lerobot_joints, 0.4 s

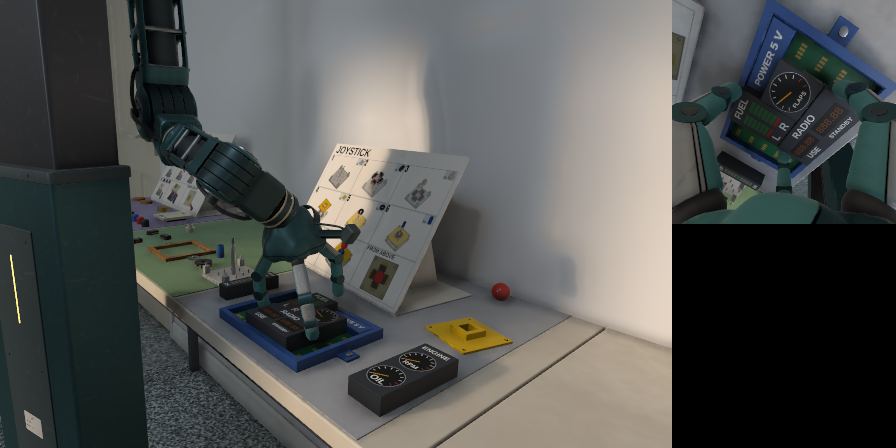R joints 113 1 81 53 -87 81, 81 -311 844, 22 -8 -97, -92 33 -23, 120, tips 0 -63 153, 60 35 153, -63 36 153. Torso joints 832. Base. Camera -470 -682 1122, 84 49 -22, 51 -86 3
{"j1.pos": 112.8, "j2.pos": 0.5, "j3.pos": 81.0, "j4.pos": 53.2, "j5.pos": -87.2, "j6.pos": 81.4, "grip.pos": 81, "thumb_x.pos": 0.0, "thumb_y.pos": -62.9, "thumb_z.pos": 153.4, "index_x.pos": 59.9, "index_y.pos": 34.6, "index_z.pos": 152.7, "middle_x.pos": -62.8, "middle_y.pos": 36.3, "middle_z.pos": 152.5, "t1.pos": 832.0, "forward.pos": 0.0, "left.pos": 0.0, "turn_left.pos": 0.0}

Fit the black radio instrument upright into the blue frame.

{"j1.pos": 112.7, "j2.pos": 0.7, "j3.pos": 80.6, "j4.pos": 53.2, "j5.pos": -86.9, "j6.pos": 81.2, "grip.pos": 71, "thumb_x.pos": 0.0, "thumb_y.pos": -62.7, "thumb_z.pos": 153.4, "index_x.pos": 47.9, "index_y.pos": 27.7, "index_z.pos": 153.8, "middle_x.pos": -49.9, "middle_y.pos": 28.9, "middle_z.pos": 154.4, "t1.pos": 832.0, "forward.pos": -0.1, "left.pos": 0.0, "turn_left.pos": 0.0}
